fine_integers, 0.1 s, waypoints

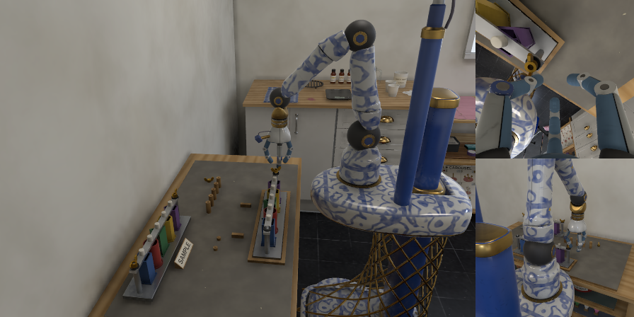R 359 -18 1022, 1 1 -100, 15 -99 0, 43, tips 0 -28 146, 26 15 146, -26 15 146. Base. Camera 271 1263 1681, 17 -88 -45, -98 -17 -4
35874,-1835,102224,-31283,-2286,-205,4295,0,-2843,14594,2576,1504,14646,-2619,1499,14637,0,0,0

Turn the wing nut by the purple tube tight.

34774,1150,102215,-31327,-1848,-181,4391,0,-3024,14687,2611,1459,14639,-2634,1495,14632,-6,-59,9
